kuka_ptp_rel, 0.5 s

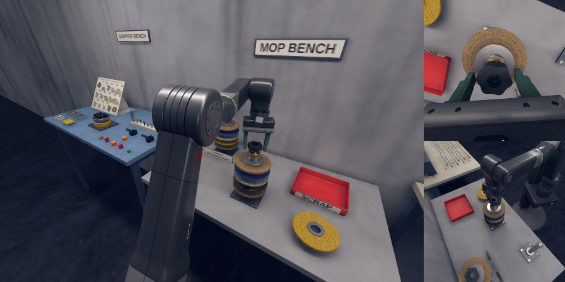R joints 60 38 48 0 94 -16, 293 -545 264, 0 0 -100, 71 71 0, 67. Torso joints 346. Camera -96 -55 633, 71 -51 -50, -58 -81 0

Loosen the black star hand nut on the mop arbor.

PTP_REL {A1 0.03, A2 -0.26, A3 0.50, A4 0.07, A5 -0.65, A6 62.07}
